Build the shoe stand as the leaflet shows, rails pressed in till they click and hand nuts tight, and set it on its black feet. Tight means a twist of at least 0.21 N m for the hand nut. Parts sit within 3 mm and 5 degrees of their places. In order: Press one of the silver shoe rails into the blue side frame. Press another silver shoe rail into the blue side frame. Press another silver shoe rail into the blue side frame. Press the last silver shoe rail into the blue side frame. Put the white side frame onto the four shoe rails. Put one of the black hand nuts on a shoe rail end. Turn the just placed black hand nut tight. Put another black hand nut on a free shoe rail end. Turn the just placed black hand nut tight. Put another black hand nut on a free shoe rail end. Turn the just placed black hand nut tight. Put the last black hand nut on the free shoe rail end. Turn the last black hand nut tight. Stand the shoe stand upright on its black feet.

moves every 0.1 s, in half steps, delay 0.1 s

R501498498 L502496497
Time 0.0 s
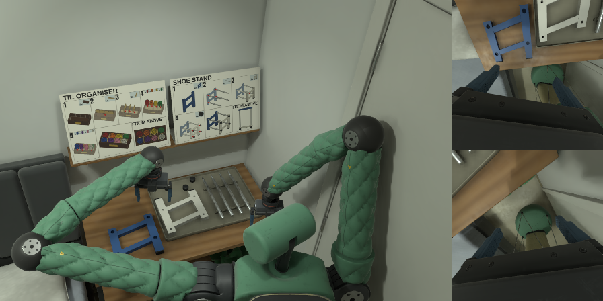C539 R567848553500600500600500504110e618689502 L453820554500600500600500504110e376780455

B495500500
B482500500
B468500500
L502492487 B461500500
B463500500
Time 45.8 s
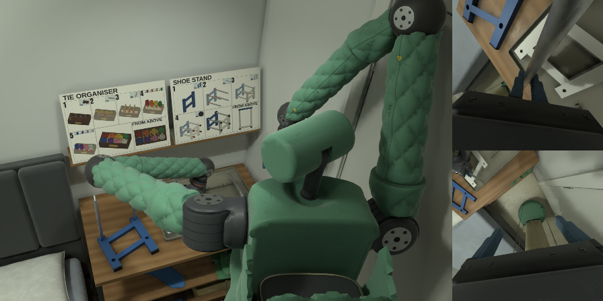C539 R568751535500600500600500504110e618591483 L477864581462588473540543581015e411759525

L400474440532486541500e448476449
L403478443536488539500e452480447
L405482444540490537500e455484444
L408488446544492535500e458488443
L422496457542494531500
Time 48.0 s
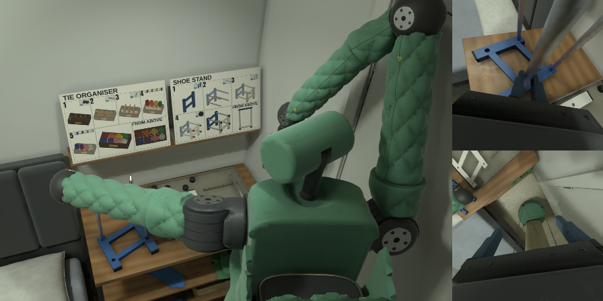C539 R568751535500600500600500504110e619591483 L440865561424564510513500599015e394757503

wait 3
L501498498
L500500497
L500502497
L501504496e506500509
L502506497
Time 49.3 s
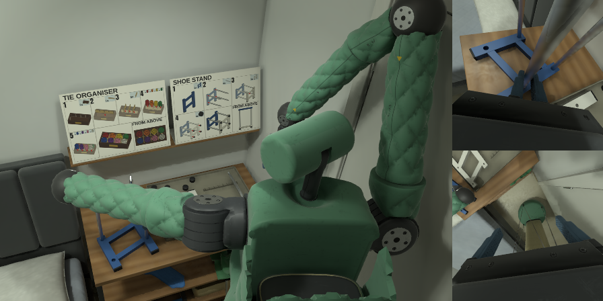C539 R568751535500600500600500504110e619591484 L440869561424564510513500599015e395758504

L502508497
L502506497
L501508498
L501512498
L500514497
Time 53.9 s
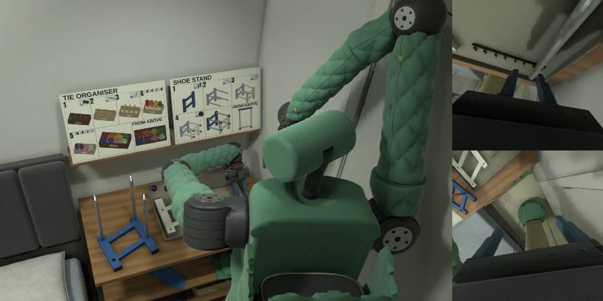C539 R568751535500600500600500504110e618591483 L549879626522578442592504540038e483785555

L511510506499504494500
L501508498
L501504496
hold
hold
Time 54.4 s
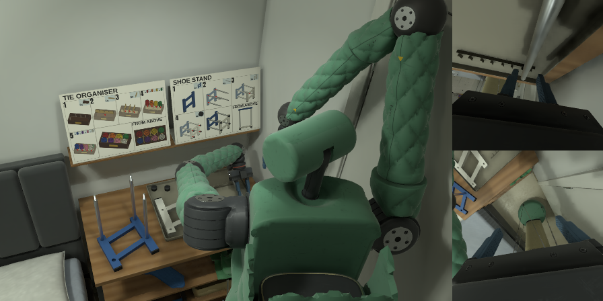C539 R568751535500600500600500504110e618591483 L551882627524577441593500538038e488787555

hold
L498512496
L495528494
L498532493
L501526496
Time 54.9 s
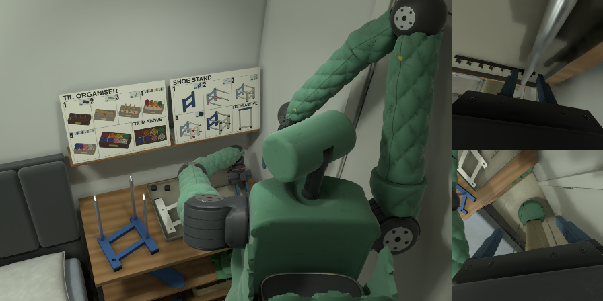C539 R568751535500600500600500504110e618591483 L550888627524577440593500538038e492789554

L501512496
hold
hold
L501496496500500500462
hold
hold
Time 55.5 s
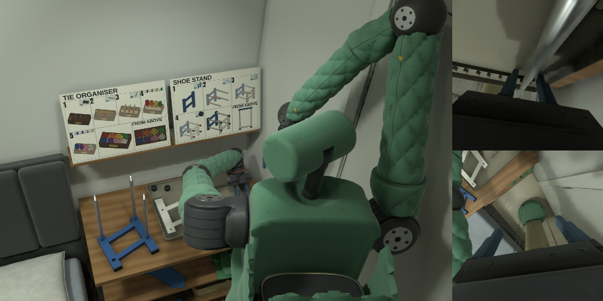C539 R568751535500600500600500504110e618591483 L550890627524577440593500538037e495790554

hold
hold
hold
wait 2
L501490496
L501484496
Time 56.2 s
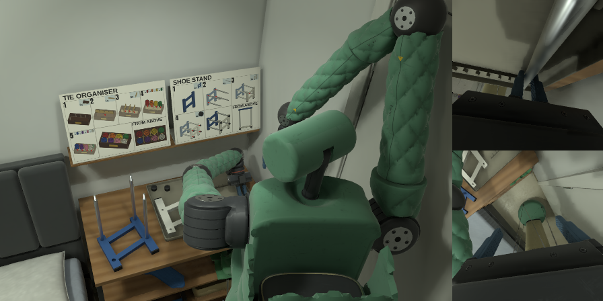C539 R568751535500600500600500504110e618591483 L550890627524577440593500538015e494790554

L500472497
L496460495502498504500
L485462484505494514500e459482504
L471470468506492522500e440480500
L455470454510490527500
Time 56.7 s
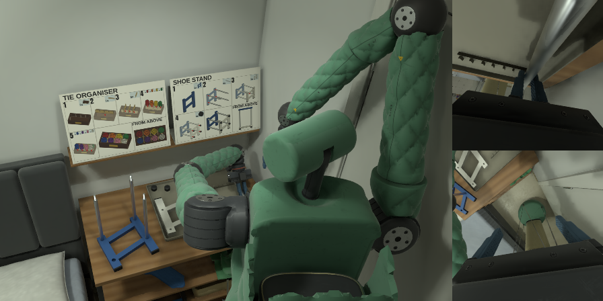C539 R568751535500600500600500504110e618591483 L548883625520580443591506540015e479785554

L443468440513488530500
L433464432514486531500
L425462427515484534500e396462475
L420462423516482532500e397458471
L419462422517482530500
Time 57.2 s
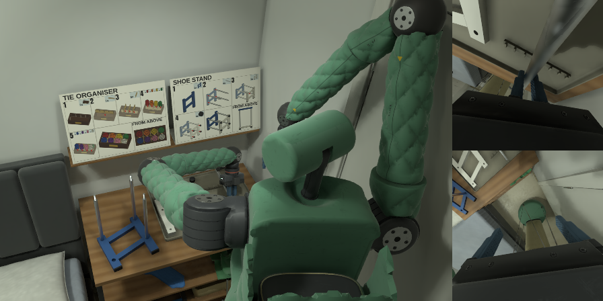C539 R568751535500600500600500504110e618591483 L530874608501590456581525554015e445775546

L414462421519482532500
L413462420519482532500
L408462419522480531500
L407464421522480531500e423460450
L404462421522480531500e425460447
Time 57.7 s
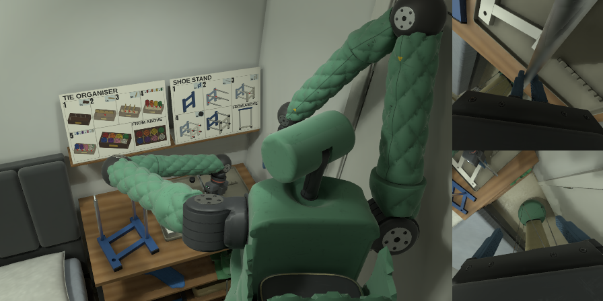C539 R568751535500600500600500504110e618591483 L506865587481595474561532573015e419764531

L403462423523480530500e429464442
L400466420523480530500e431468436
L400466423524482528500e436470432
L398468426524482528500e440472430
L397470428524482528500e442474427
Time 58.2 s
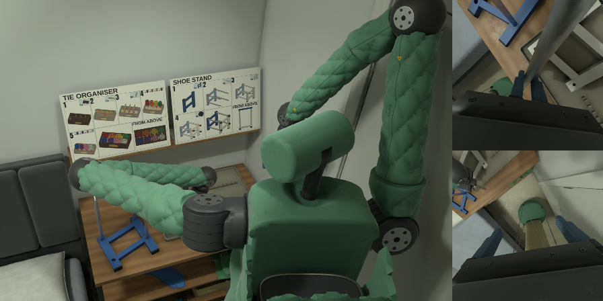C539 R568751535500600500600500504110e619591483 L478856566460591490538526589015e399754512

L393472425526484529500e444474421
L393472430526484529500e448474419
L390476433525486526500e453476415
L389482432524488525500e456474412
L388486436524490525500
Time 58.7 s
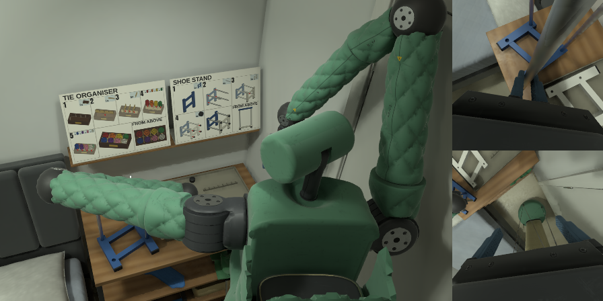C539 R568751535500600500600500504110e619591484 L448850547439579503519510598015e384746487

L385494439522492524500
L388506446517494520500
L391518449510498517500e479478432
L407538461503500512500e488488459
L430554473500500507500e496502482
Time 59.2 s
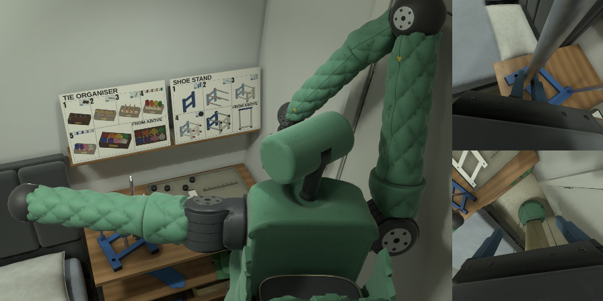C539 R568751534500600500600500504110e619591484 L417852532425566511513498599015e376741467

L462554484498500503500e504514505
L489544494
L501528498
L502510497
L502500497
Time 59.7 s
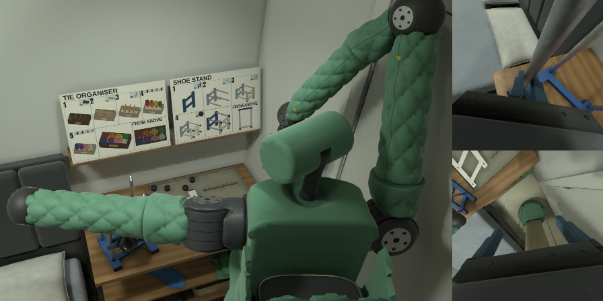C539 R568751535500600500600500504110e619591484 L409865530424564510513500599015e377744468

L502498497
hold
hold
hold
hold
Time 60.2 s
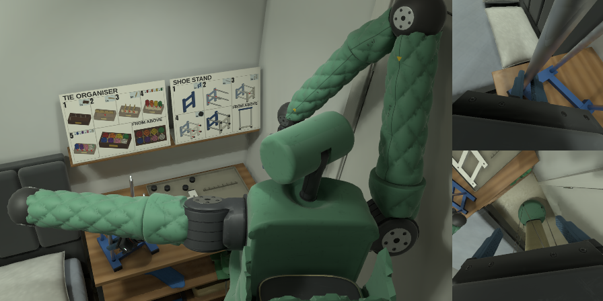C539 R568751534500600500600500504110e619591484 L409865530424564510513500599015e377744468

hold
hold
hold
hold
L504498498499500502500
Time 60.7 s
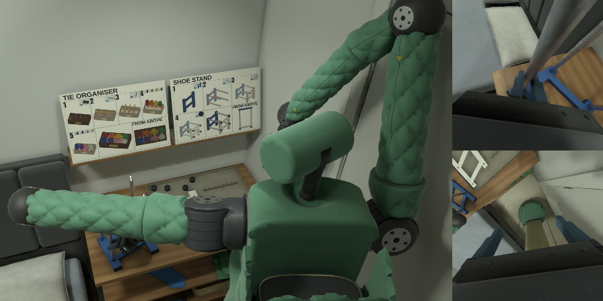C539 R568751535500600500600500504110e619591484 L409865530424564510513500599015e377744468

L504500501
L504502501500500503500
L501504498
L501506498
L502506497
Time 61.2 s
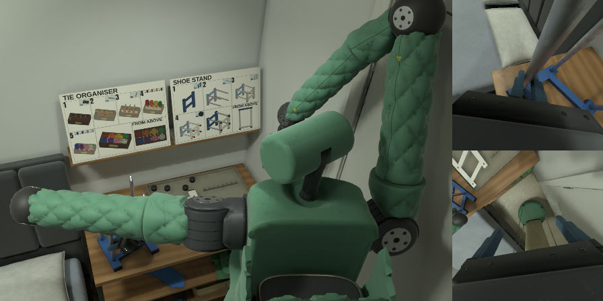C539 R568751535500600500600500504110e619591484 L409867530423563510513500599015e378746470

L502506497
L501506498
L503506500
L503506500
L501506498
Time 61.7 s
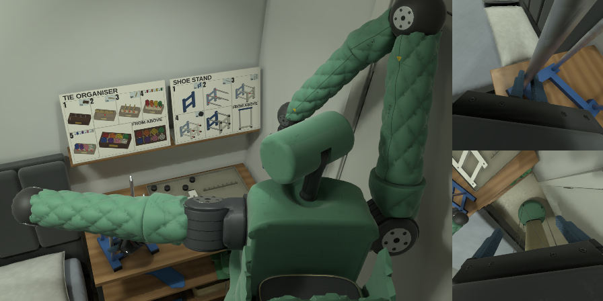C539 R568751535500600500600500504110e619591484 L409870530423563510513500599015e379747471

L502504497
L502508497
L500512497
hold
L501498498500500500500
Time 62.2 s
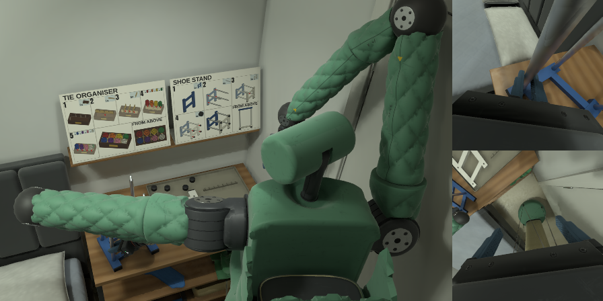C539 R568751534500600500600500504110e618591484 L410870530422562510513500599015e379748472

hold
hold
hold
hold
hold
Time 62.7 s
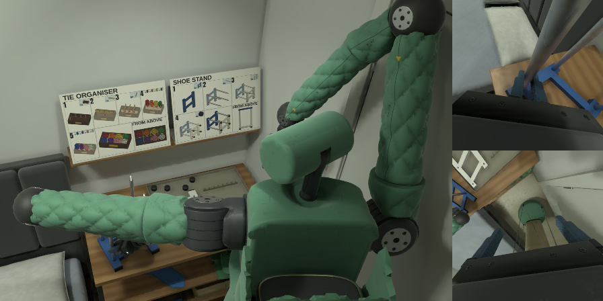C539 R568751535500600500600500504110e619591484 L410870530423562510513500599015e379748472

L504496498
hold
hold
L501496498
L501496498500500500523
hold
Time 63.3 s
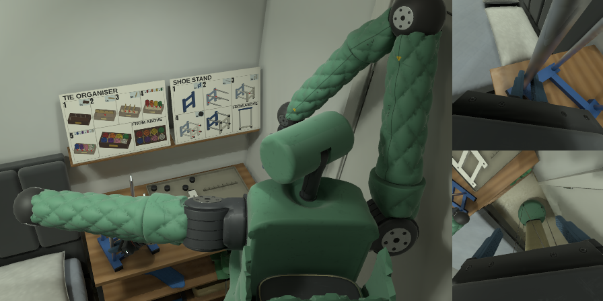C539 R568751535500600500600500504110e619591484 L410870530423563510513500599015e379748472

hold
hold
hold
L505496496
L511492496500502500500
L524486495
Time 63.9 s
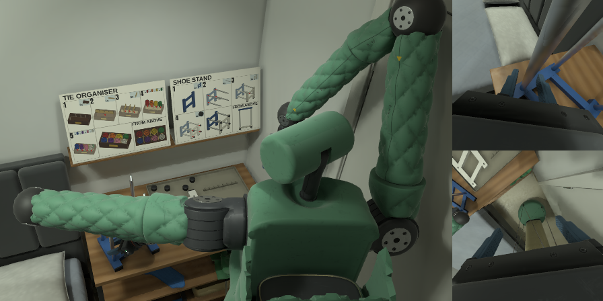C539 R568751535500600500600500504110e619591484 L410870530423563510513500599038e379748472

L542478494500500497500
L564470498
L580466507501500496503e512512534
L592468527501498488500e517512548
L601472548500494480500e521514556
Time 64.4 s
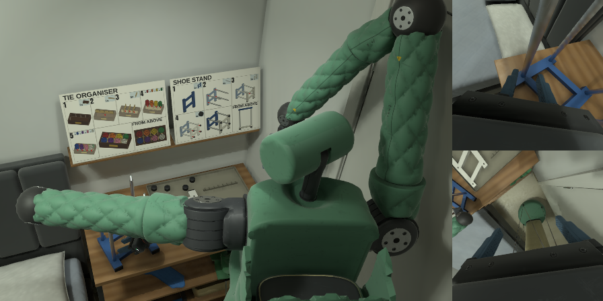C539 R568751535500600500600500504110e619591484 L426864531425566511513499599041e381750478

L603480569499492474500e527516565
L595488583500490470504e529516564
L587494595501488468500e531514566
L576502599503486470500
L569506604503482470500
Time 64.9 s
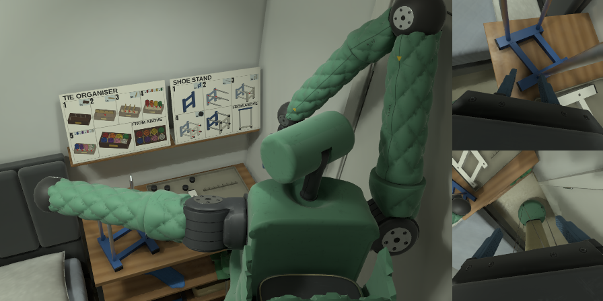C539 R568751535500600500600500504110e619591484 L451861553444583504504497600045e389755495

L563508610503478470505e539522562
L556514612504474471500e540522560
L552518614507472470500e542526557
L547522615509470472500e545530554
L539524614509468472500e547538548
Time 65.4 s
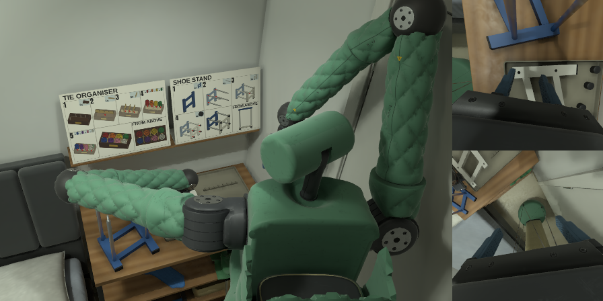C539 R568751535500600500600500504110e619591484 L467865584469595497479496598050e400761510

L535530611510466473500e548540543
L531536606510466473503e550542543
L525542591511468476500e548544536
L519546574508472479500e544544525
L510544543506482485500e535538516
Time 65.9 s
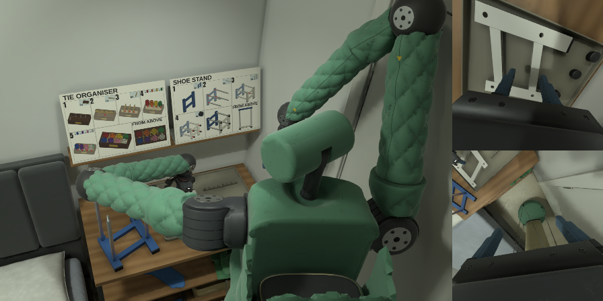C539 R568751535500600500600500504110e619591483 L476876612493600498449498586053e412771520

L506538519504488491500
L500528503
L500512497
L500502497
L502500497500500500500
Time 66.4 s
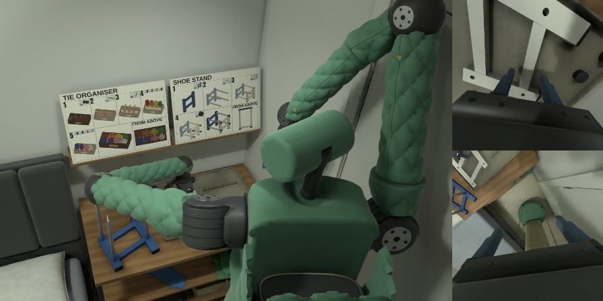C539 R568751535500600500600500504110e618590483 L476884617500600500442500582053e414775520

hold
hold
hold
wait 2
L501496496
hold
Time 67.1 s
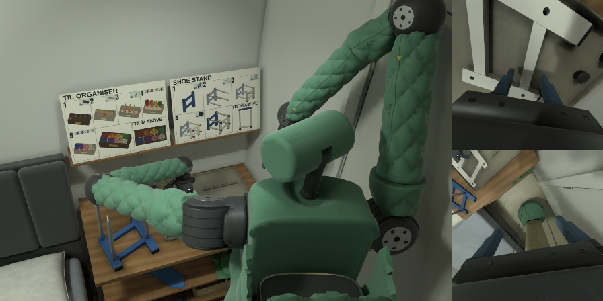C539 R568751535500600500600500504110e618591483 L476884617500600500442500582053e414775520

hold
L501498498
L500510500
L498524499
L500528497500502500500
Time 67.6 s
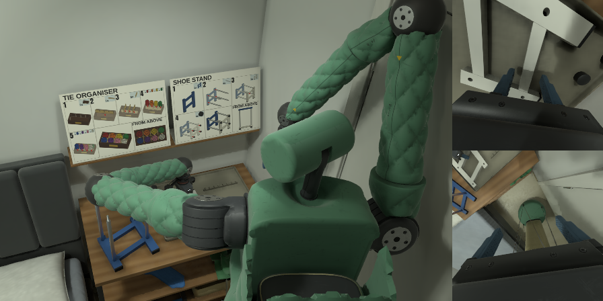C539 R568751535500600500600500504110e618591483 L476887617500600500442500582053e415777520

L501524498
L501512498
hold
hold
L502496497500500500460
L501496498500500500460
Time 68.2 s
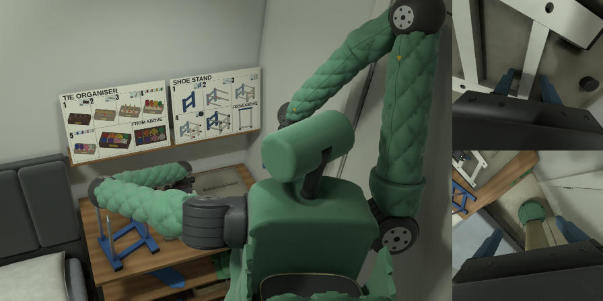C539 R568751535500600500600500504110e618591483 L476891616500600500443500582053e416779520

L501496498500500500460
L501496498500500500460
L501496498500500500473
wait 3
L502492497
L504486498
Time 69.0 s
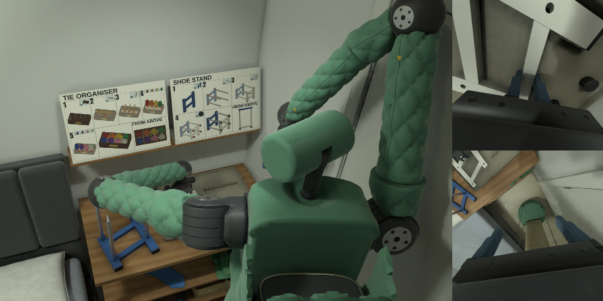C539 R568751535500600500600500504110e618591483 L476891617500600500443500582023e416779520

L503470500
L502454497500502500500e494482508
L505434494500512500500e487470508
L511418488499524502500e485466504
L516404479500534503500e478460499
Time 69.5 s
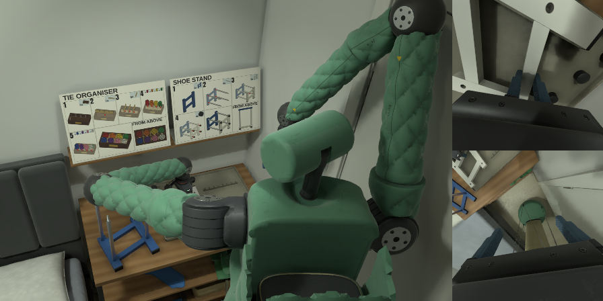C539 R568751535500600500600500504110e619591483 L476880616500600501449500586023e411772519

L521400468502540501500e474458495
L519394462502544501500e470454490
L517390458500546503500e470452487
L512390451499548504500e471450486
L507392448499552504500e468450479
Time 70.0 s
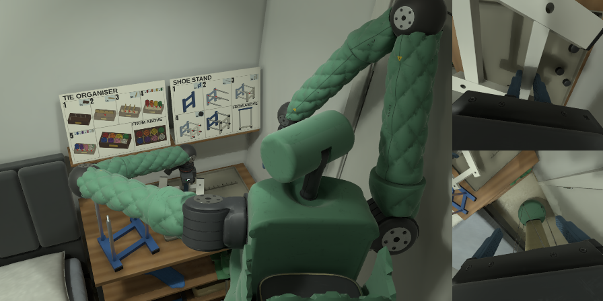C539 R568751535500600500600500504110e619591483 L481853607498600503486496599023e401758514

L501394446500554503500e466450472
L494398441499556504500e465454466
L487402438499558504500e466454462
L481408438498558503500e464452455
L471414438496560505500e464454451
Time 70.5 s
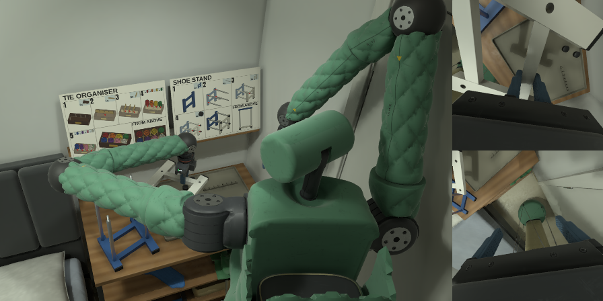C539 R568751535500600500600500504110e619591483 L478826592497600506539496592023e390743502

L464418438496562505500e465458444
L458424436496564505500e465458436
L452432434496564505500
L447442438495562504500
L441448439495562504500
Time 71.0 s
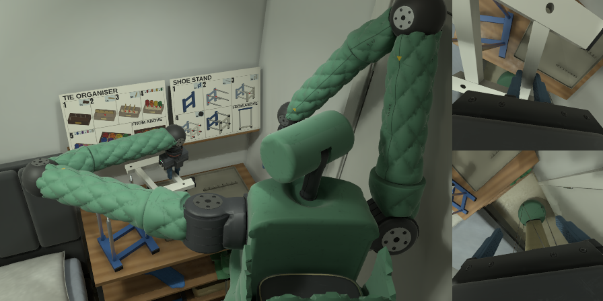C539 R568751535500600500600500504110e619591484 L467807575497600505584500554023e379732481

L438456439496562502500
L434462438496562502500
L433472442496558502500
L431478446496558502500
L425488444496560502500
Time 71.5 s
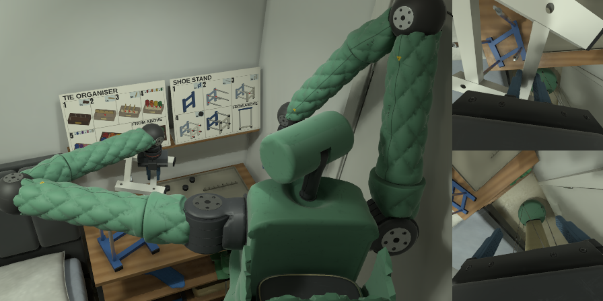C539 R568751535500600500600500504110e619591484 L448798559499600503600501498023e373725456

L425498444497560500500
L427514448497558500500
L432528454499554502500
L443546463499548502500
L457558470499540502500
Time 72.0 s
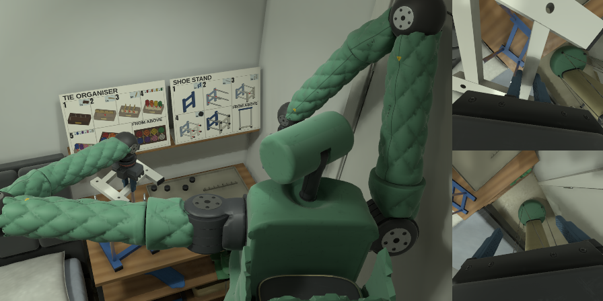C539 R568751534500600500600500504110e619591484 L428803545500600500584500445023e372720435

L478556483500526503500
L492544494502514501500
L500528497
L502510497
L504500495
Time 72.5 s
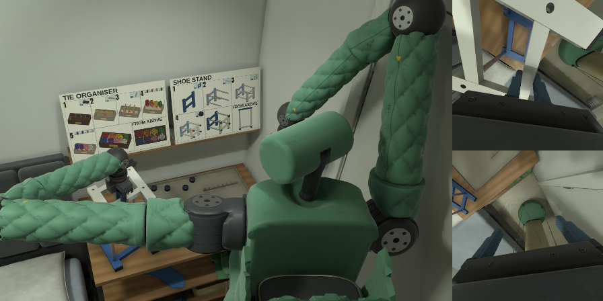C539 R568751535500600500600500504110e619591484 L423816543500600499573500432023e372720435

L502494497502502501500
L502494497
hold
hold
L503494500501500498500
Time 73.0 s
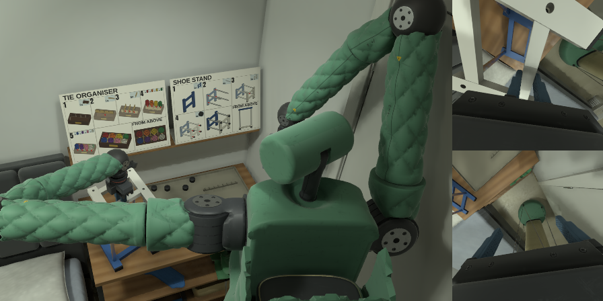C539 R568751534500600500600500504110e619591484 L423816542499600500572500431023e372720435

L503494500
hold
hold
hold
hold
L504496498502500501500
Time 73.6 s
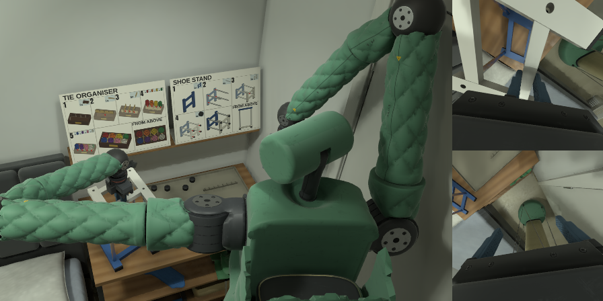C539 R568751535500600500600500504110e619591484 L423816543500600500572500431023e372720435

L503498500
L503502500
L504504498
L504504498
L503504500504502501500
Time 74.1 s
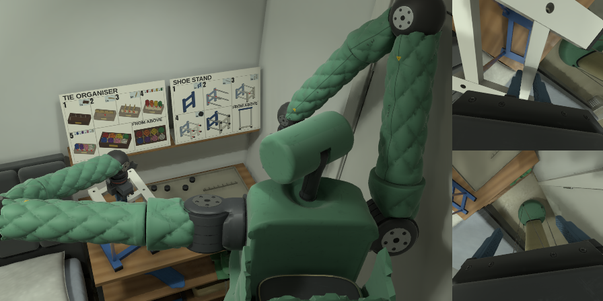C539 R568751535500600500600500504110e619591484 L423818543500600500572500431023e372721436

L501504498
L502504497
L502504497500498500500
L502506497
L502506497
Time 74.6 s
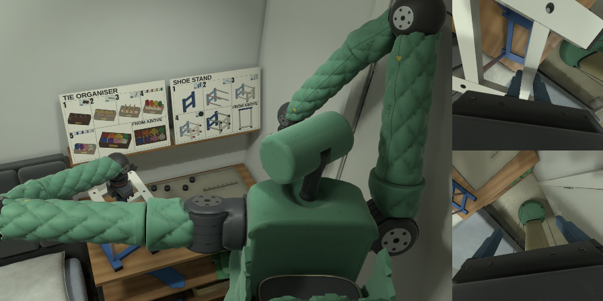C539 R568751535500600500600500504110e619591484 L423821543500600501572500431023e372721436

L503506500
L503504500
L502504497
L502504497
L502504497
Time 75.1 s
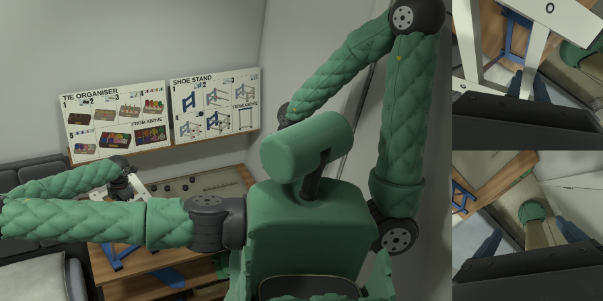C539 R568751535500600500600500504110e619591484 L423824543500600501572500431023e372721437

L503504500
L503506500
L503504500
hold
hold
